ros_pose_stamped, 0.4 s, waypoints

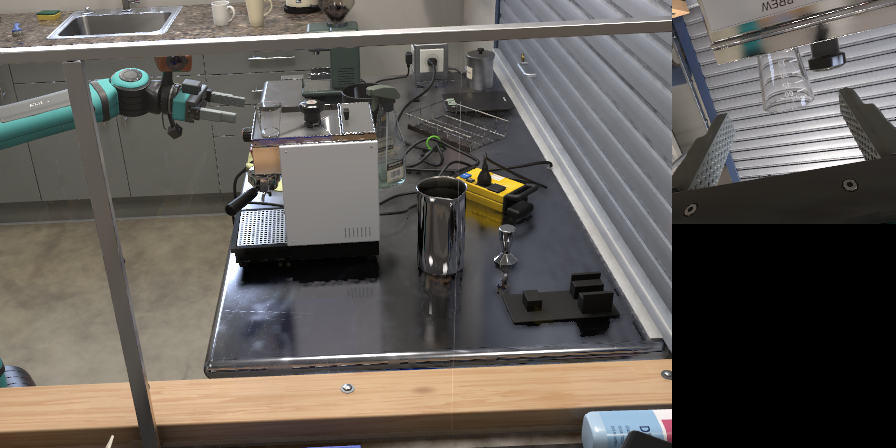R 646 101 359, 94 -29 -18, 29 96 -1, 85. Base. Camera 567 -1562 959, 15 87 -47, 98 -19 -5
pose: {position: {x: 0.6463, y: 0.1012, z: 0.3595}, orientation: {x: 0.111, y: 0.760, z: -0.096, w: 0.633}}
gripper: {position: 0.0851}
base: {forward: 0.0000, left: 0.0000, turn_left: 0.000}

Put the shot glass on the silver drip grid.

pose: {position: {x: 0.7182, y: 0.0777, z: 0.3475}, orientation: {x: 0.109, y: 0.729, z: -0.099, w: 0.668}}
base: {forward: 0.0001, left: -0.0001, turn_left: 0.000}
